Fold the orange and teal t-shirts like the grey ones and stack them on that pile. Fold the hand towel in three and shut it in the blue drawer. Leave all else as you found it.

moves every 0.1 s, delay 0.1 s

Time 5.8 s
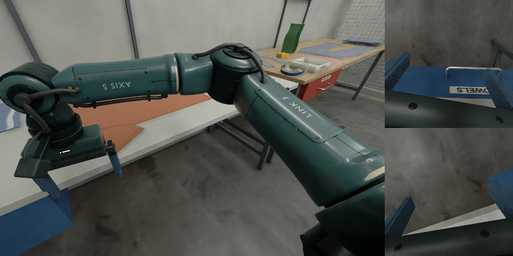C535 R442576306500600501409500458110e515522323 L377582254501600500409500458110e373523179 E475535

R548499513
R547499513
R547498513
R548498513
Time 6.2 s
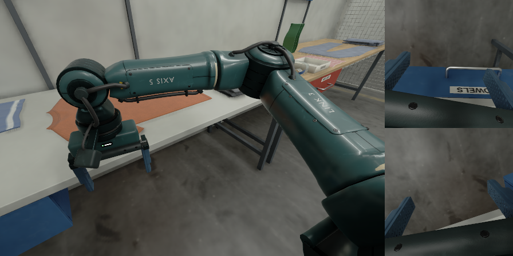C535 R460576311499600501409500458110e533522329 L377582254501600500409500458110e373524179 E475535

R548499512e550500502
R548499512
R547499512
R547499513
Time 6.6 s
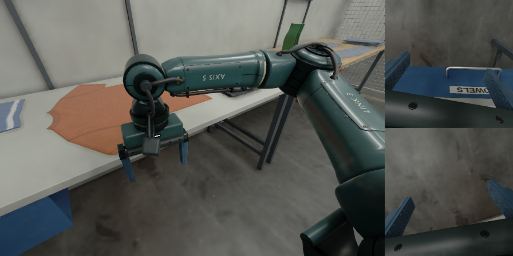C535 R480576316499600501409500458110e554523330 L377582254501600500409501458110e373524179 E475535

R547498513
R547498512
R547499512e547505481
R547499513
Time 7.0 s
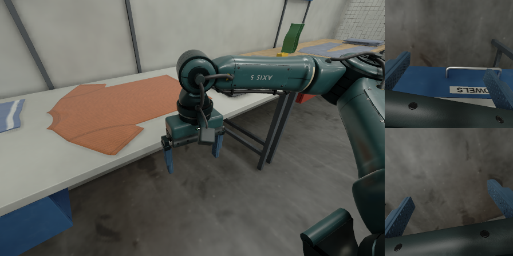C535 R501575322499600500409500458110e576527326 L377582254501600500409501458110e373524179 E475535

R547499512
R547499512
R546499512
R546498513
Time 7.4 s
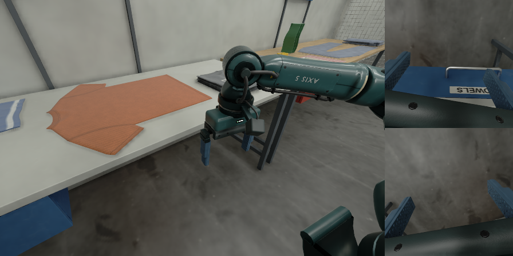C535 R521574327499600500409499458110e595531315 L377582254501600500409500458110e373523179 E475535

R547498513
R547499513
R547499513
R543499512
